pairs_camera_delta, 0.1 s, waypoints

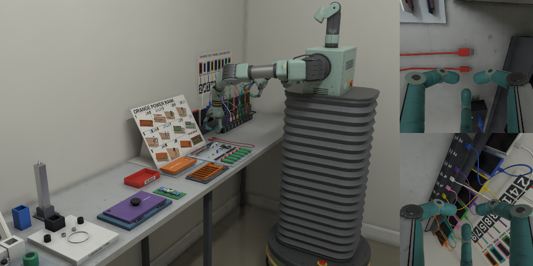R 284 -246 2322, -62 54 57, -57 -81 14, 36, tips 0 -26 133, 22 12 133, -22 13 133. L 82 -13 2205, -7 93 36, -100 -8 0, 27, tips 0 21 132, 19 -11 133, -18 -11 133. Base. Camera 679, 0 -96 -29

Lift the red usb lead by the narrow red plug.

R: position x=+0 y=+0 z=+0 rotation rx=-0.1 ry=+0.2 rz=-0.5 grip=-1 thumb thumb_x=+0 thumb_y=+0 thumb_z=+0 index index_x=+0 index_y=+0 index_z=+0 middle middle_x=+0 middle_y=+0 middle_z=+0 | L: position x=-1 y=+0 z=+0 rotation rx=+0.0 ry=-0.1 rz=+0.1 grip=+1 thumb thumb_x=+0 thumb_y=+0 thumb_z=+0 index index_x=+0 index_y=-1 index_z=+0 middle middle_x=-1 middle_y=+0 middle_z=+0 | base forward=+0 left=+0 turn_left=+0.0
